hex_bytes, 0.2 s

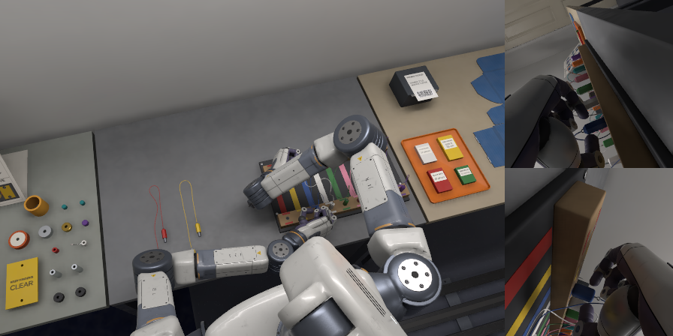R 164 1081 568, 89 39 23, -26 1 97, 13, tips 16 28 106, 17 68 108, 7 44 70, -10 41 61, -22 40 55. L 197 1080 415, 10 34 94, -100 3 9, 11, tips 17 -29 107, 17 -66 107, 7 -44 70, -10 -42 61, -22 -40 55. Base. Camera 1936, 0 89 45, 100 0 0

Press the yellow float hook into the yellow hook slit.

78E7FD7537D5845787DF88008008008008008008007F78108007FA81880080080074E8457247E28737F7E3A80080080080380C7FF7F37FF813801816827800800800800800800
